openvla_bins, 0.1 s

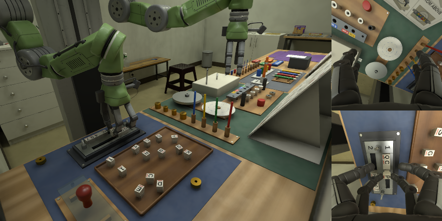R -153 49 601, -4 86 51, 72 38 -58, 46, tips 18 -31 131, 18 31 130, -18 15 149, -18 -16 149. L 246 -166 698, 3 89 46, -25 45 -86, 126, tips 18 74 147, 18 -74 147, -18 -74 147, -18 74 147. Base. Camera 1172, -3 -89 -45

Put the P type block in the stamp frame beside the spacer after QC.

128 128 129 128 128 128 93 128 128 128 128 128 128 128 128 128 128 128 128 128 128 128 128 128 128 255 128 128 128 128 128 128 128 128 128 128 128 128 128 128 128
